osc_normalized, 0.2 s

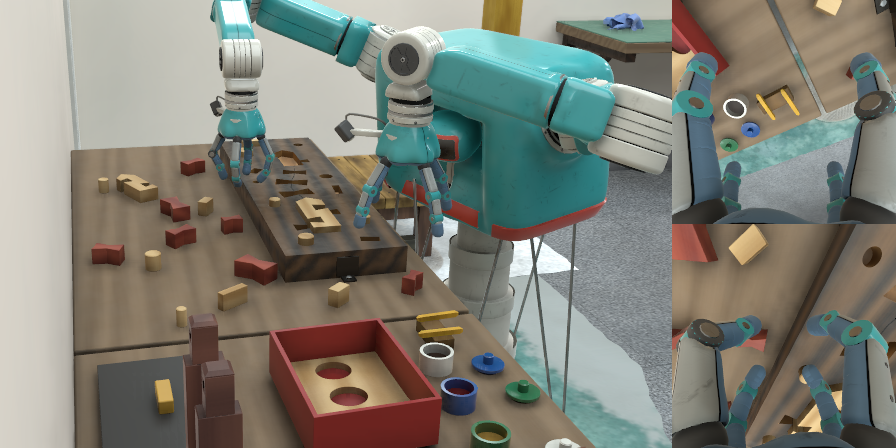R 419 -211 94, 0 -1 -100, -77 64 0, 54, tips 0 -34 123, 34 0 123, 0 34 124, -34 0 123. L 418 282 182, 0 0 -100, 0 -100 0, 126, tips 0 73 123, 73 0 123, 0 -73 123, -73 0 123. Base. Camera 1116 1192 599, -51 -78 -36, -85 53 3

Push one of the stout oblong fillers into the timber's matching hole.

[0.134, -0.235, -0.008, 0.004, 0.002, -0.150, 0.14, 0.000, 0.000, 0.000, 0.000, 0.000, 0.000, 0.000, 0.000, 0.000, 0.000, 0.000, 0.000, 0.000, 0.000, 0.000, 0.000, 0.000, 0.000, -1.00, 0.000, 0.000, 0.000, 0.000, 0.000, 0.000, 0.000, 0.000, 0.000, 0.000, 0.000, 0.000, 0.000, 0.000, 0.000]
